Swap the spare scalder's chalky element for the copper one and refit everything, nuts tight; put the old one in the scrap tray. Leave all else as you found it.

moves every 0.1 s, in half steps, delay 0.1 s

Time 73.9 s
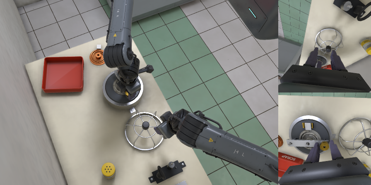C565 R500783378500600500552500415035e497691448 L531766338478594526424500435043e604679277

R498500499500564500500
hold
hold
R500500500500500500465
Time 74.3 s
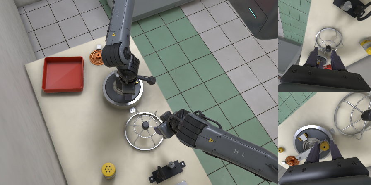C565 R500783378500600500506500400035e499694448 L531766338478594526424500435043e603679277

hold
hold
hold
hold
hold
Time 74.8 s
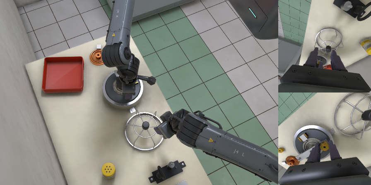C565 R500783378500600500505500400026e499694448 L531766338478594526424500435043e603679277

R500500500500492500500
R500500500500454500500
R500500500500412500500
R500500500500394500500
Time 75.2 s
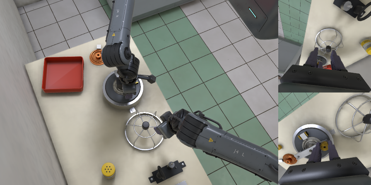C565 R500783378500600500521500402025e498693448 L531766338478594526424500435043e603679277

R500500500500392500500e483470489
R500500500500392500500
R500500500500392500500
R500500500500390500500
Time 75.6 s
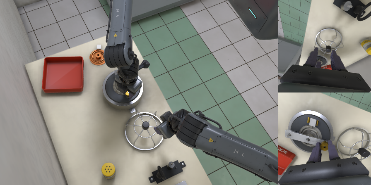C565 R500783378500600500586500448025e495687446 L531767338478594526424500435043e604679277

R500500500500390500500e489468484
R500500500500390500500
R500500500500392500500
R500500500500392500500
